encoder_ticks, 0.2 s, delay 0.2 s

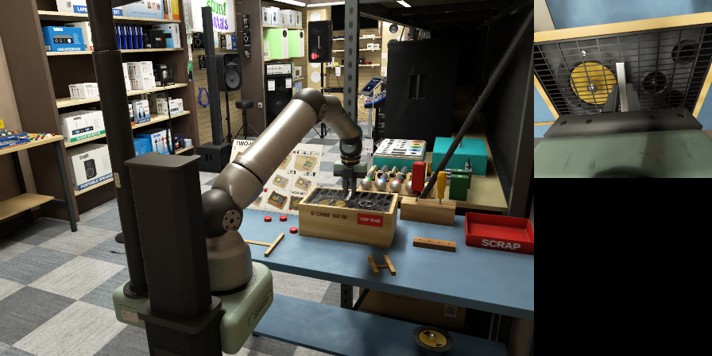R joints 24 53 17 68 -16 62 -6, 673 -162 139, 0 0 -100, 2 -100 0, 14. Torso joints 548. Base. Camera -688 -463 655, 86 40 -31, 40 -91 -4
2318,2647,2246,2821,1871,2749,1974,14,548,0,0,2048

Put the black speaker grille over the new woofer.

2318,2647,2245,2823,1871,2747,1975,29,548,0,0,2048
